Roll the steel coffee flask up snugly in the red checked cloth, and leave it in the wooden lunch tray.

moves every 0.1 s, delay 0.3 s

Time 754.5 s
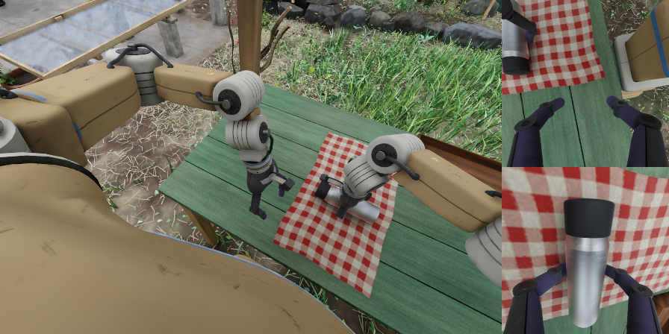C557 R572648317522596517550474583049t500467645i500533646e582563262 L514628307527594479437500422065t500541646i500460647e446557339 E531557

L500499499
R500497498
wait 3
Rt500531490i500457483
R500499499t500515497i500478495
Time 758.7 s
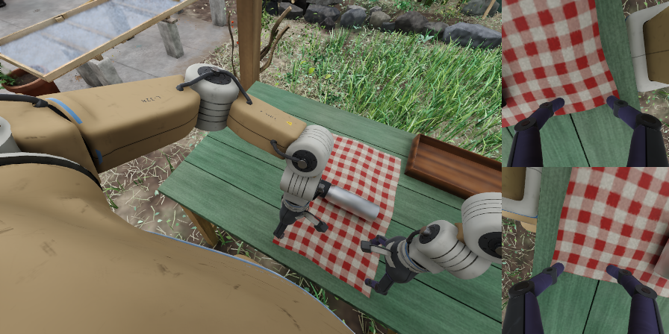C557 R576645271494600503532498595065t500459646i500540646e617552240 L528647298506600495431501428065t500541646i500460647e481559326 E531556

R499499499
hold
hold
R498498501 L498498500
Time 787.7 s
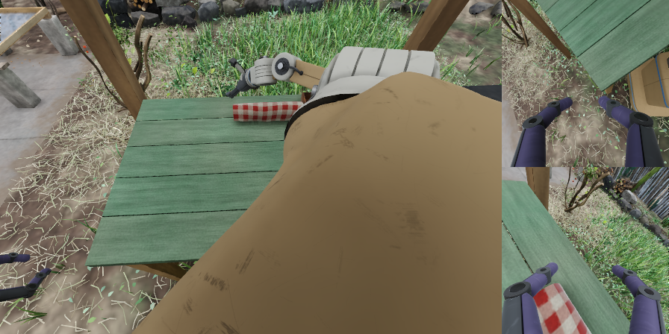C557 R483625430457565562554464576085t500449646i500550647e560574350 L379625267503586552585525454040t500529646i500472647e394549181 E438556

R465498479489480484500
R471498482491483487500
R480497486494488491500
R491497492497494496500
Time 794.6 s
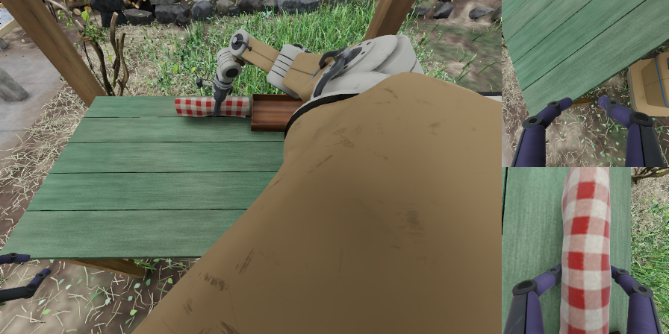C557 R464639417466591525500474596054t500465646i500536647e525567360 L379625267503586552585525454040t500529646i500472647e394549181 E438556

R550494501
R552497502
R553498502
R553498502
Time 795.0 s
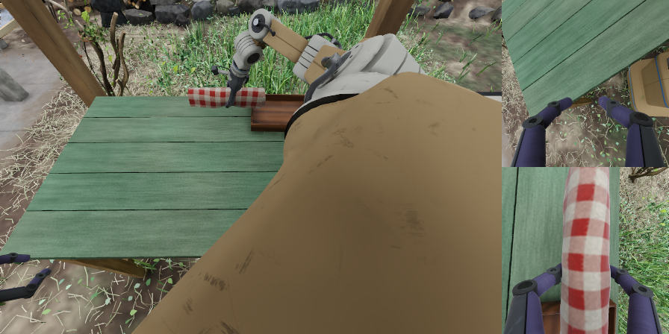C557 R477630418466591525500473596054t500465646i500536647e541563362 L379625267503586552585525454040t500529646i500472647e394549181 E438556

R554498501
R555498501
R554498501500501499500
R554498501
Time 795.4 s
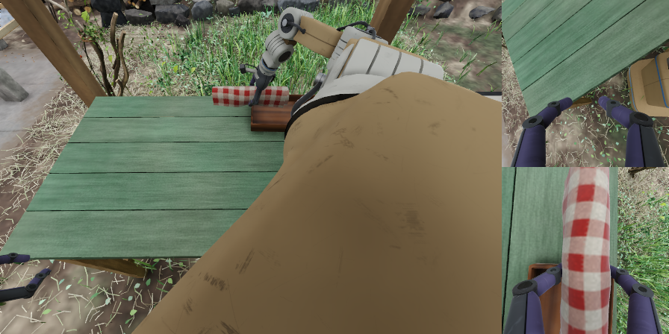C557 R502630420465590524500474596054t500465646i500536647e557557359 L379625267503586552585525454040t500529646i500472647e394549181 E438556

R553498501
R550497502
R539498501
R526498500
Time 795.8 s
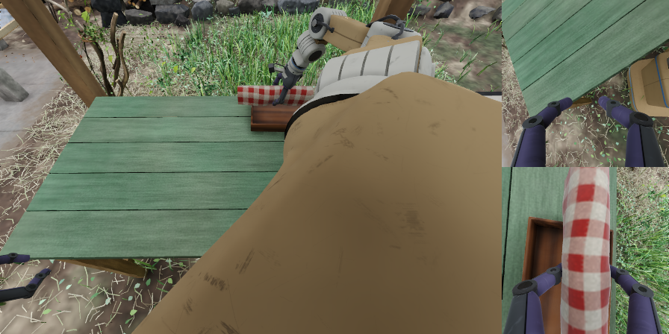C557 R526631422466591524500474597054t500465646i500536647e568554355 L379625267503586552585525454040t500529646i500472647e394549181 E438556

R512497499
R504496498
hold
hold
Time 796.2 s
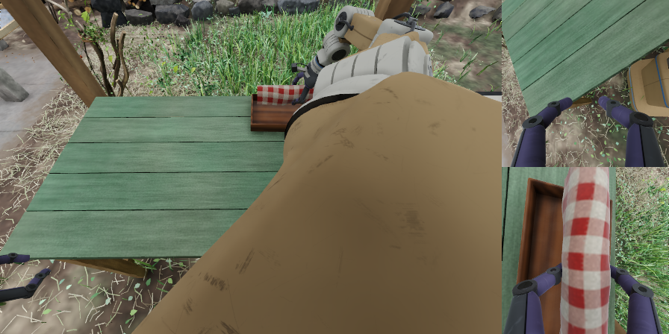C557 R543631423466591524500474597054t500465646i500536647e570552354 L378625267503586552585525454040t500529646i500472647e394549181 E438556

hold
hold
R500498498
hold
hold
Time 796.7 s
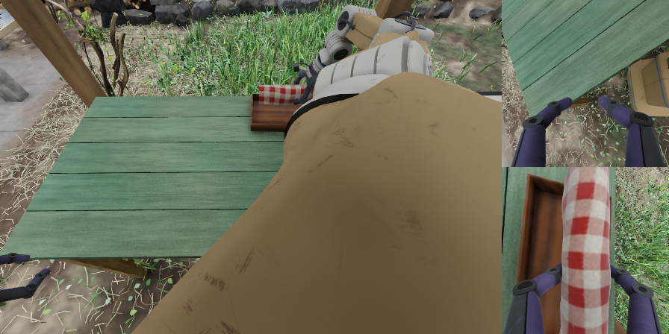C557 R544631424466591524500474597054t500465646i500536647e570552354 L379625267503586552585525454040t500529646i500472647e394549181 E438556

hold
R501507496
R502517496
R503522495
R502521494
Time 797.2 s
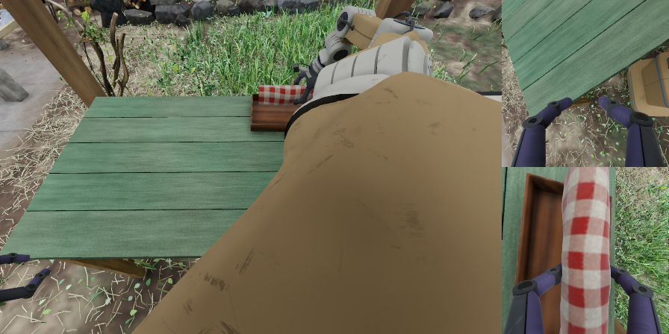C557 R544631424466591525500474597054t500465646i500536647e570552354 L379625267503586552585525454040t500529646i500472647e394549181 E438556

R502518490
R502513488
R501508490
R500505494
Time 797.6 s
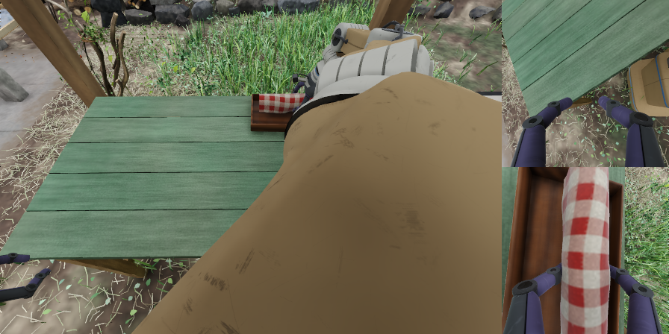C557 R545641422466591524500474597054t500465646i500536647e568556354 L379625267503586552585525454040t500529646i500472647e394549181 E438556

R500502495
hold
hold
hold
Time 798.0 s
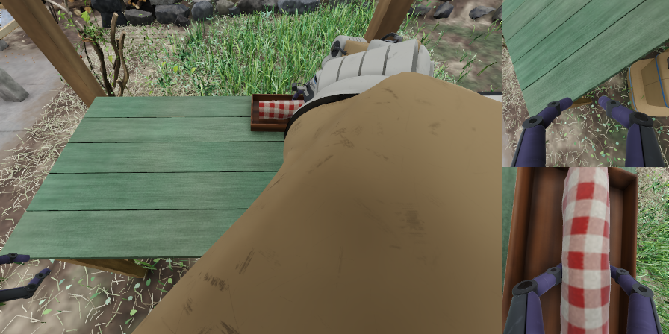C557 R545647420466591525500474596054t500466645i500536647e569560352 L378625267503586552585525454040t500529646i500472647e394549181 E438556

R501497498500500500500
hold
hold
hold
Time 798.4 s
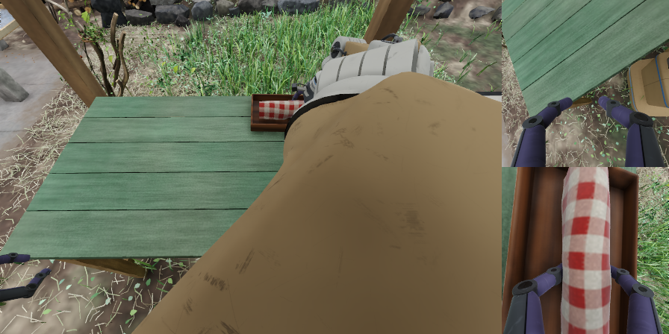C557 R545647420466591525500473596054t500466645i500537647e569560352 L379625267503586552585525454040t500529646i500472647e394549181 E438556

R501497498
hold
R500497498
hold
hold
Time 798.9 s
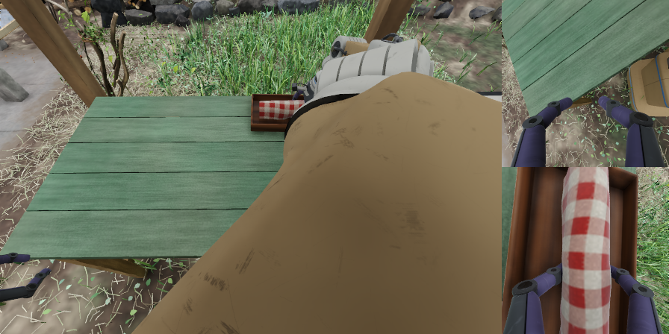C557 R545646420466591525500474596054t500466645i500536647e569560352 L379625267503586552585525454040t500529646i500472647e394549181 E438556

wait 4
Rt500530490i500454481
Rt500517496i500470492
Rt500498500i500496499
Rt500488501i500509500
Rt500488501i500511500
Rt500490500i500511500
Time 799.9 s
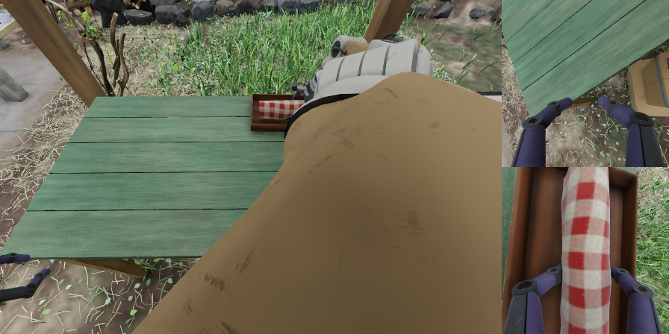C557 R545646420466591525500474596054t500465645i500536647e569560352 L379625267503586552585525454040t500529646i500472647e394549181 E438556

Rt500497500i500505500
Ri500501500
R500496498t500497500i500504500
R500490497
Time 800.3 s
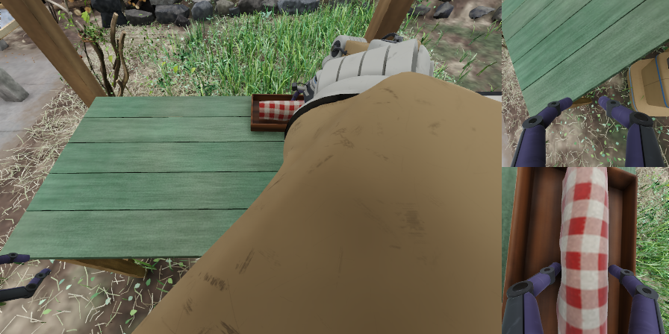C557 R545646420466591525500474596073t500454646i500544647e569559352 L379625267503586552585525454040t500529646i500472647e394549181 E438556

R501482496
R502473495
R503465494
R508458492
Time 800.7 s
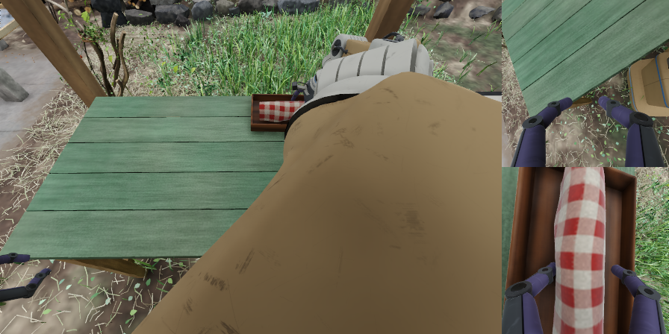C557 R545645420466591525500474596082t500450646i500549647e570559352 L379625267503586552585525454040t500529646i500472647e394549181 E438556

R512456490
R512461490
R508472492
R504486495
